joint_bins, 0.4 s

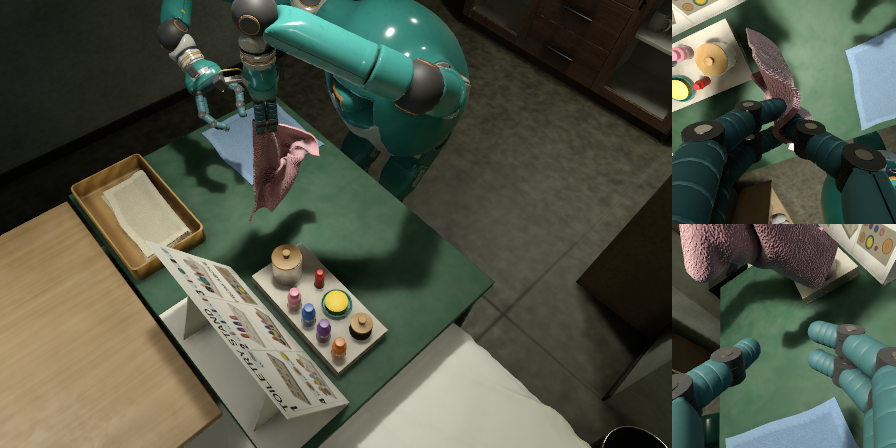R joints 107 85 -67 112 -32 45 -117, 483 -65 233, 1 89 -46, 87 -23 -43, 34, tips 0 -26 145, 12 25 146, -12 25 146. L joints 155 54 -89 70 -57 109 -64, 519 113 365, 0 -1 -100, -44 -90 1, 0, tips 0 5 146, 12 -6 147, -12 -6 147. Torso joints 356. Base. Camera 942 719 1057, -43 -40 -81, -73 68 5

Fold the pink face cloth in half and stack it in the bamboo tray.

98 119 146 121 147 118 75 68 128 128 128 128 128 128 128 128 128 127 129 132 129 125 130 79 0 128 128 128 128 128 128 128 128 128 127 128 128 128
